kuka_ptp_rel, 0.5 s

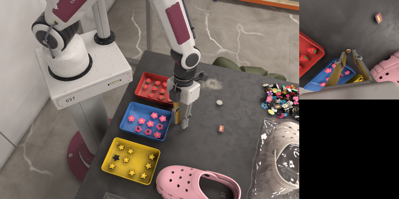R joints -47 37 121 136 -22 -19, 386 281 25, 26 -11 -96, 93 30 21, 25. Camera 752 -25 829, -52 25 -82, 45 89 -1

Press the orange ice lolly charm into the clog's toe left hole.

GRIP(0.4)
